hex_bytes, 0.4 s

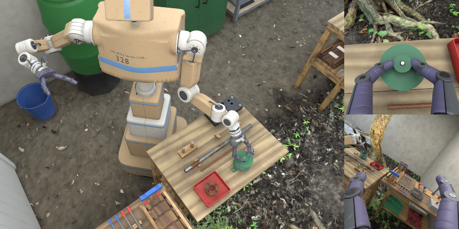R -516 1053 790, 78 7 -62, -54 -43 -72, 126, tips 0 -74 146, 0 74 147. L 359 1408 593, 37 75 -55, -83 0 -56, 28, tips 0 25 146, 0 -20 146. Base. Camera 1500, -1 85 52, 100 1 0

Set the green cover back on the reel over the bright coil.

8008008008008008000008008008008008008007C9807836800800800E45800800800800800800800800800
